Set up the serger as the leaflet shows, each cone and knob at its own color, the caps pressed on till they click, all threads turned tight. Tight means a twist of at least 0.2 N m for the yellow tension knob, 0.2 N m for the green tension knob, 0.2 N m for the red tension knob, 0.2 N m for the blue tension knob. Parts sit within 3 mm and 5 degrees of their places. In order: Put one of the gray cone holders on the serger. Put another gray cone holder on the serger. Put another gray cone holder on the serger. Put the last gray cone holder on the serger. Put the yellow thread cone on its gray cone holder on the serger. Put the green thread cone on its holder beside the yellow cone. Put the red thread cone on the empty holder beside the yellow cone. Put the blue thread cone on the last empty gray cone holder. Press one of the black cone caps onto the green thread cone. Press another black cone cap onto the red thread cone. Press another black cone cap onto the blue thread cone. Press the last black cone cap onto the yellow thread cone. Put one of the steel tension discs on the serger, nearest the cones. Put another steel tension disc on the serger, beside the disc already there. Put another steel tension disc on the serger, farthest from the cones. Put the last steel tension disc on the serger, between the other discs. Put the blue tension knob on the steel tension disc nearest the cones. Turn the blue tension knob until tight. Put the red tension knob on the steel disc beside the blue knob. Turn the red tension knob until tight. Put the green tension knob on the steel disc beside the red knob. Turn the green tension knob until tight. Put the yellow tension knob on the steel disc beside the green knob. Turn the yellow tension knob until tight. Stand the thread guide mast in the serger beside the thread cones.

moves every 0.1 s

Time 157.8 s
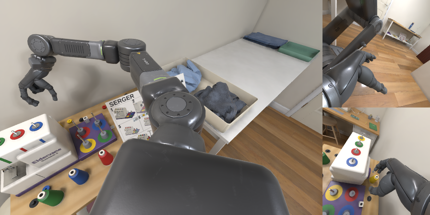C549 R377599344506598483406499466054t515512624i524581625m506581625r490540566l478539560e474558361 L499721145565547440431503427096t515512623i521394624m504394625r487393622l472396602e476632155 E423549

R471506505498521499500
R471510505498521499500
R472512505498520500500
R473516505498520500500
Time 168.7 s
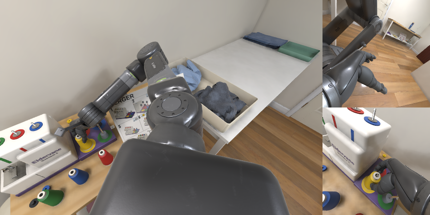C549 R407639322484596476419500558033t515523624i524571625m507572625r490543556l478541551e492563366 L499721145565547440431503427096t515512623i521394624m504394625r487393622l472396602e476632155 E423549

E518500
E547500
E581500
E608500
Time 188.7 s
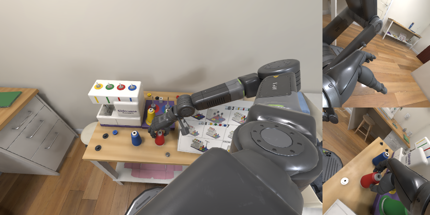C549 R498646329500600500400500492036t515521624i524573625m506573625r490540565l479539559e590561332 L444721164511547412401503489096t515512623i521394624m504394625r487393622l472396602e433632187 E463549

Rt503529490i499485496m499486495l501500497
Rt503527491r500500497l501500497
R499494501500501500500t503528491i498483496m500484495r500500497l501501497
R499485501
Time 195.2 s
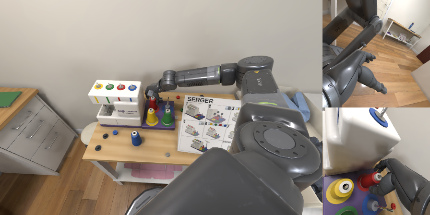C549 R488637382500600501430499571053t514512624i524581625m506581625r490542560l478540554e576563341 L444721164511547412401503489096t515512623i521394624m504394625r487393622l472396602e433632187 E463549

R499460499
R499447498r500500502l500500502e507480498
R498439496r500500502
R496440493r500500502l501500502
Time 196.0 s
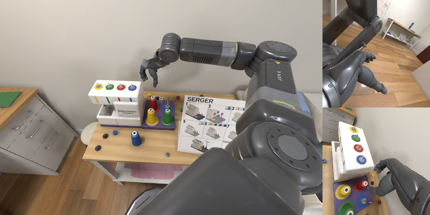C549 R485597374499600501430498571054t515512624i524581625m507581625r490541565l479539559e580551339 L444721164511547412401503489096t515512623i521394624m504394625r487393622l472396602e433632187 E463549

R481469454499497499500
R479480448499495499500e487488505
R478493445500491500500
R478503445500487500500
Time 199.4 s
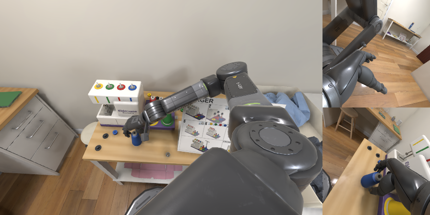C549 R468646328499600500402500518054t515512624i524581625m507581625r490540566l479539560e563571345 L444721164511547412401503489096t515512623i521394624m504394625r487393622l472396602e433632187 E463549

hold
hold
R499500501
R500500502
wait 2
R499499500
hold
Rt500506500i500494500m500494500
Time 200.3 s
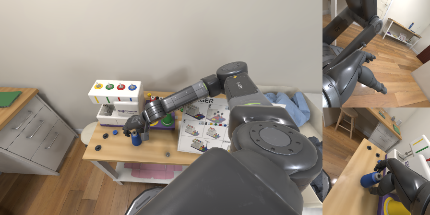C549 R468646329499600500402500518054t515512624i524581625m507581625r490540566l479539560e563571345 L444721164511547412401503489096t515512623i521394624m504394625r487393622l472396602e433632187 E463549

Rt500511500i500489500m500489500
Rt500512500i500488500m500488500
Rt500502500i499499500m500499500
Rt501511498i499495499m499496498r500501499l500500499
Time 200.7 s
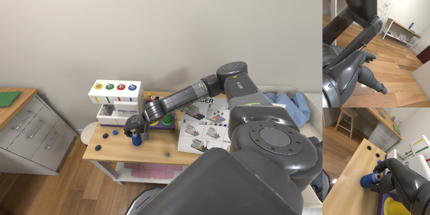C549 R468646329499600500402499518037t515520625i524572626m507572626r490540566l479539560e563571345 L444721164511547412401503489096t515512623i521394624m504394625r487393622l472396602e433632187 E463549

Rt502523493i498490497m499491496r500500497l500500497
Rt503530490i499485496m499486495l501500497
Rt502527491r500500497
R500494500t502528491i498483496m500485495r500500497l501501498
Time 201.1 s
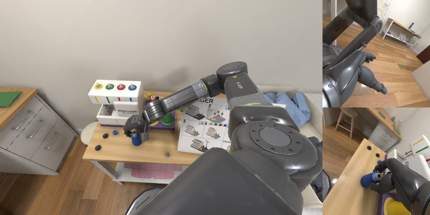C549 R468646329499600500402500518033t516524624i524572625m506571625r490540563l479539557e563571345 L444721164511547412401503489096t515512623i521394624m504394625r487393622l472396602e433632187 E463549

R500484500500499500500l501500498
R500469502500497500500r500500497l500500498
R501453503500493500500l500500498
R503443506500490500500r500501497l500500498
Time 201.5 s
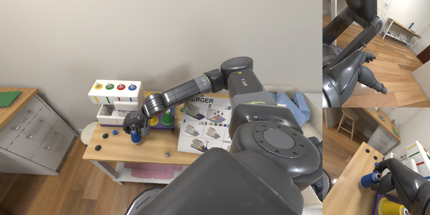C549 R468635329499600500401499514033t515524624i524572625m506571624r490540559l479540554e566565345 L444721164511547412401503489096t515512623i521394624m504394625r487393622l472396602e433632187 E463549

R506440508500488500500e515462498
R510442514500487499500l500501498
R515445519500486499500r499501499
R520450526499484499500
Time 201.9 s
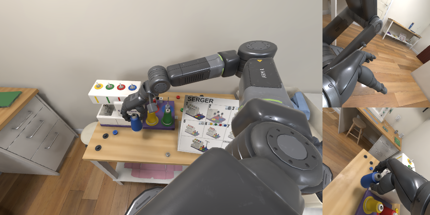C549 R472613334500600500400500497033t515524624i524572625m506571624r490541557l479541552e573552343 L444721164511547412401503489096t515512623i521394624m504394625r487393622l472396602e433632187 E463549

R526457532499484499500
R530467539499483500500t501528491m500486496r500501499l500501499
R533477543500483500500
R536487546500483500500
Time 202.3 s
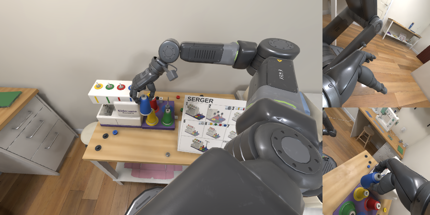C549 R484599348500600500403500475033t515524624i524571625m506571625r490542556l478542551e581550339 L444721164511547412401503489096t515512623i521394624m504394625r487393622l472396602e433632187 E463549

R537495546500484500500
R537500547500485499500e501499500
R537503548500485499500
R535508547501486499500
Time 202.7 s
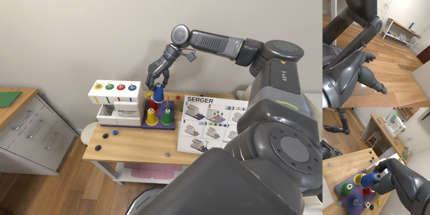C549 R499598366500600499410500456033t515524624i524571625m506571625r490542556l478542551e582550338 L444721164511547412401503489096t515512623i521394624m504394625r487393622l472396602e433632187 E463549

R534515545501488500500
R528520536500491500500
R517521522500494499500
R506517509
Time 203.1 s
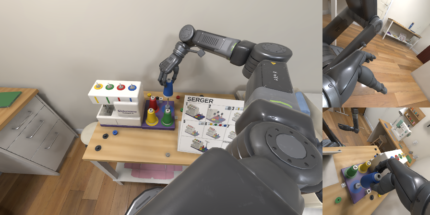C549 R510605380499600499417499444033t515524624i524571625m506571625r490542556l478542551e578553340 L444721164511547412401503489096t515512623i521394624m504394625r487393622l472396602e433632187 E463549

R500508502501498499500
hold
hold
hold
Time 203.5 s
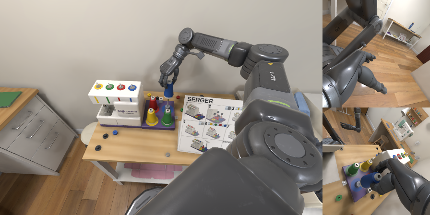C549 R511608381500600500418500443033t515524624i524571625m506571625r490542556l478542551e577554341 L444721164511547412401503489096t515512623i521394624m504394625r487393622l472396602e433632187 E463549

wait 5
R498499499
hold
hold
R499499499
hold
hold
R499503500
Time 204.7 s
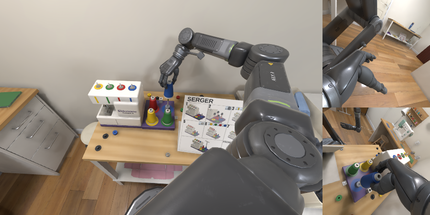C549 R510608381500600500418500443033t515524624i524571625m506571625r490542556l478542551e578554341 L444721164511547412401503489096t515512623i521394624m504394625r487393622l472396602e433632187 E463549

R499506500500501501500
R498508500
R498508500500500501500
R498511500
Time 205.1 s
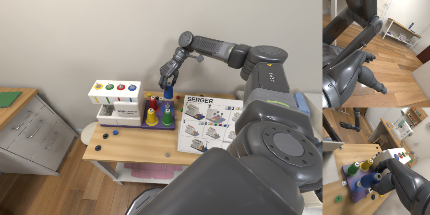C549 R510611381499600500418499443033t515524624i524571625m506571625r490542556l478542551e578555340 L444721164511547412401503489096t515512623i521394624m504394625r487393622l472396602e433632187 E463549

R499515500
R499527500e496505502
R499539500e494509503
R499547500e492513503
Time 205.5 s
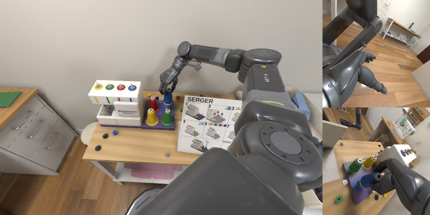C549 R510623381499600500418499443033t515524624i524571625m506571625r490542556l478542551e576557341 L444721164511547412401503489096t515512623i521394624m504394625r487393622l472396602e433632187 E463549

R499546499e491516503
R499536500 Le500499502
R499525500
R499514500
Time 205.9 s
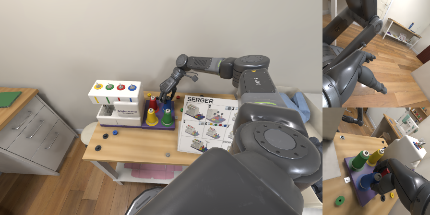C549 R510637381499600499418499443033t515524624i524571625m506571625r490542556l478542551e573563342 L444721164511547412401503489096t515512623i521394624m504394625r487393622l472396602e433632187 E463549

R499506499
R499502499
hold
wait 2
R499500500500501500500t501522494i499487497m500489496r500501500
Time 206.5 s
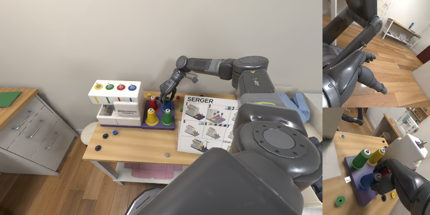C549 R510638381499600500418499443033t515524624i524571625m506571625r490542556l478542551e573564342 L444721164511547412401503489096t515512623i521394624m504394625r487393622l472396602e433632187 E463549

R499500500500502500500t500507498i500496499m500496499
R499500500500501499500t500499500i500501500m500501500r500499500
R499500500500499499500t500499500i499502500r500499500
R499499500500499500500t500499500i499502500m500502500
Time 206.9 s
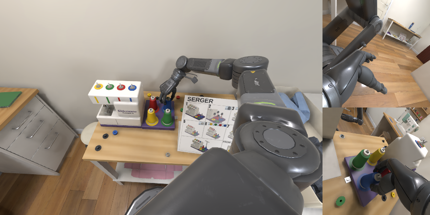C549 R510638381499600500417499444037t514521624i524573625m506572625r490542556l478542551e573564342 L444721164511547412401503489096t515512623i521394624m504394625r487393622l472396602e433632187 E463549

R499499500500501500500t500499500i500502500m500503500
R499499500500501500500t500494500i500505500m500506500r500500501l500499501
R499498500500499500500t500491500i500509500m500508500r500498503
R499490500i500506500r500499506l501498505
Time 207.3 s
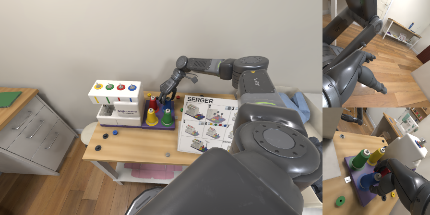C549 R510638381499600500417499444051t514514624i524580625m506580625r490540558l478541552e573564342 L444721164511547412401503489096t515512623i521394624m504394625r487393622l472396602e433632187 E463549

R499478499t501496500l501499504
R499461499t501499500r500500503l501498504
R498449499r500500502l501499503e509480498
R493442497r500500502e507478498
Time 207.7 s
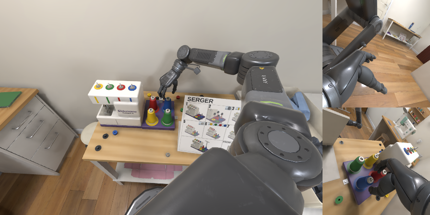C549 R510622381499600500417499444055t515512624i524581625m506582625r490540563l479539557e576559341 L444721164511547412401503489096t515512623i521394624m504394625r487393622l472396602e433632187 E463549

R488444493r500500502l500500502 Le500500500
R480448487r500500502
R473455482r500500502l500500501
R464463477l500500501
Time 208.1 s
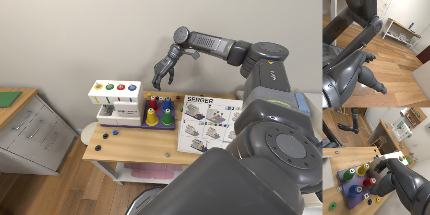C549 R502603375499600500417499444055t515512624i524581625m506582625r490540566l479539559e577553341 L444721164511547412401503489096t515512623i521394624m504394625r487393622l472396602e433632187 E463549

R457474472e486489507
R452485469
R451492468
R451497468
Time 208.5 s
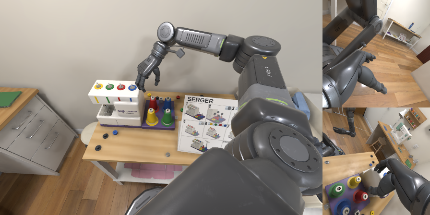C549 R484597364499600500418499443055t515512624i524581625m506582625r490540566l479539559e571550344 L444721164511547412401503489096t515512623i521394624m504394625r487393622l472396602e433632187 E463549

R450499468e471496510
R451500468e470495509
R450499468e468495508
R451499468e463496508
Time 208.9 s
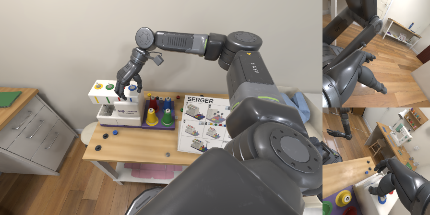C549 R465597351499600500418499443055t515512624i524581625m506582625r490540566l479539559e559548347 L444721164511547412401503489096t515512623i521394624m504394625r487393622l472396602e433632187 E463549

R451499468e461496506
R452500468e459496505
R451500468e457495502
R452500468e456496501
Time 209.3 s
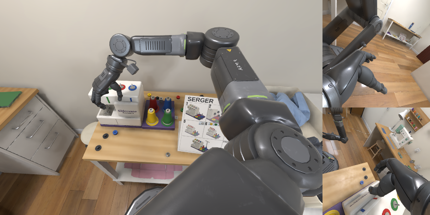C549 R446598339500600500418499443055t515512624i524581625m506582625r490540566l479539559e543547349 L444721164511547412401503489096t515512623i521394624m504394625r487393622l472396602e433632187 E463549

R452499468e455495497
R452502468e453497495
R452504469e454499493
R455513470e453503490
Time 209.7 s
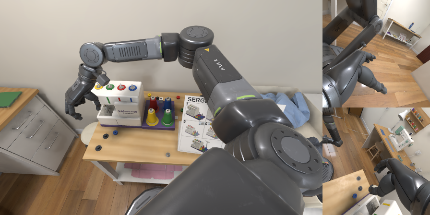C549 R427599326500600500418499443055t515512624i524581625m506582625r490540566l479539559e525545348 L444721165511547412401503489096t515512623i521394624m504394625r487393622l472396602e434632188 E463549

R459519472
R471521480
R484520490
R495512497
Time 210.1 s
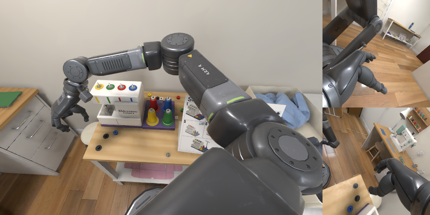C549 R417607319500600500417499444055t515512624i524581625m506582625r490540566l479539559e512549345 L444722165511547412401503489096t515512623i521394624m504394625r487393622l472396602e434632188 E463549

R500504500
hold
hold
hold
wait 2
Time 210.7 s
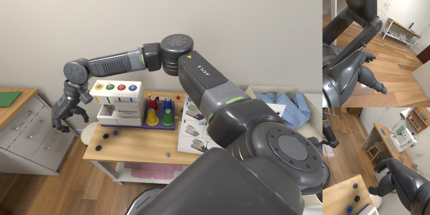C549 R417608319499600500418499443055t515512624i524581625m506582625r490540566l479539559e512550344 L444721165511547412401503489096t515512623i521394624m504394625r487393622l472396602e434632188 E463549

R502500501
hold
R502500501
hold
hold
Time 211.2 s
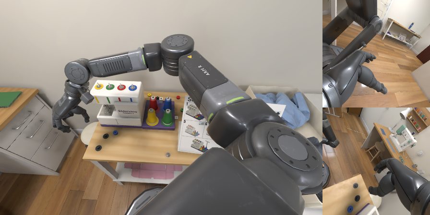C549 R417608320499600500418499443055t515512624i524581625m506582625r490540566l479539559e512550345 L444721165511547412401503489096t515512623i521394624m504394625r487393622l472396602e434632188 E463549

hold
Ri500501500m500499500
Rt500495501i499506501m500489496
Rt500487501i496515501m499474483
Rt500480500i494520499m499468464
Rt500482498i494517497m500477459
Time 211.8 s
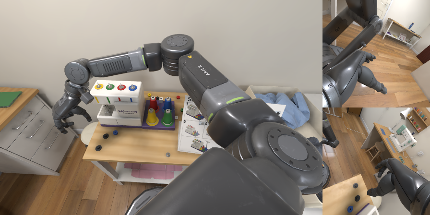C549 R417608320499600500417499443062t515499625i520597626m505555606r490540566l479539559e512550345 L444721165511547412401503489096t515512623i521394624m504394625r487393622l472396602e434632188 E463549

Ri495509498m501488473
Rm501496489
Rm501499493
Rt500499500
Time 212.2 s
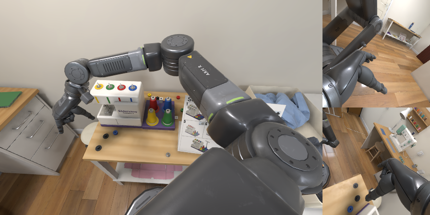C549 R417608320499600500418499443070t515488623i515604624m506543578r490540566l479539559e512550345 L444721165511547412401503489096t515512623i521394624m504394625r487393622l472396602e434632188 E463549

R501503500t500509501i500496501
R501511500t500515501i500491501
R501523500t500513501i500488500
R500536501t500508499e497518499
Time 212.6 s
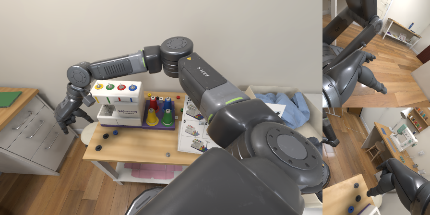C549 R417612320499600500418499443052t515502626i515593627m506544574r490540566l479539559e512552345 L444721165511547412401503489096t515512623i521394624m504394625r487393622l472396602e434632188 E463549

R500546501t500506499i500497498e496523498
R500549501t500510499i500494499e493526496
R501550500t500512500i500489500e494528495
R501549500500500500500t500511500i500487500
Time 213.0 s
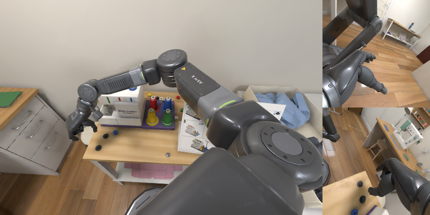C549 R417631320499600500418499443037t515512624i515584625m506544574r490540566l479539559e510562343 L444721165511547412401503489096t515512623i521394624m504394625r487393622l472396602e434632188 E463549

R501550500t500510500i500488500
R501549501501500500500t500509500i500488500
R501544501t500508500i500495500
R501533500t500502500i500496500e494518493
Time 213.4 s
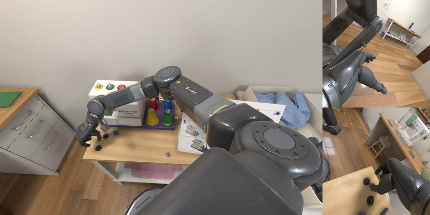C549 R417650320500600500418500443019t515523624i515570625m507544574r490540566l479539559e508575340 L444721165511547412401503489096t515512623i521394624m504394625r487393622l472396602e434632188 E463549

R500519500500500500500t500503500e496510495
R501508500t501504499i501493499
R500501500t500501500i500499500
Rt500506499i500494499
